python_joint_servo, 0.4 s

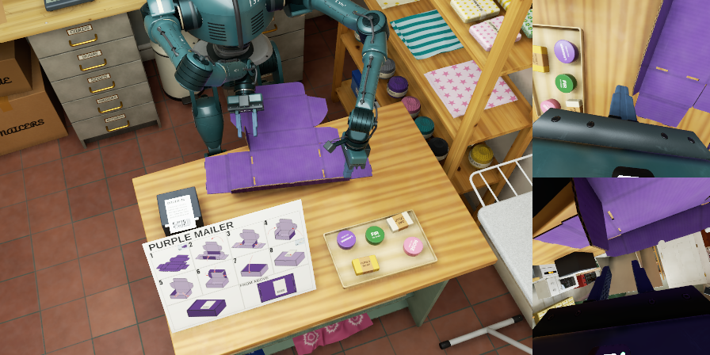R joints 102 -7 -130 128 44 -108 -19, 383 -50 989, 87 -20 -44, 27 96 8, 37. L joints 97 28 -111 62 108 -67 -69, 622 192 997, 14 -16 -98, -98 14 -16, 0. Torso joints 453. Base. Camera 1464 -265 2442, -52 13 -84, 29 96 -3
right.servo_j([1.777, -0.119, -2.275, 2.226, 0.762, -1.886, -0.326])
right.gripper.move(0.037)
left.servo_j([1.700, 0.494, -1.934, 1.079, 1.888, -1.162, -1.203])
left.gripper.move(0.000)
torso.move(0.453)
base.move(0.000, 0.000, 0.000)

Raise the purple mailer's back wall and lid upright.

right.servo_j([1.770, -0.194, -2.357, 2.261, 0.699, -1.942, -0.326])
left.servo_j([1.698, 0.494, -1.936, 1.082, 1.882, -1.154, -1.197])
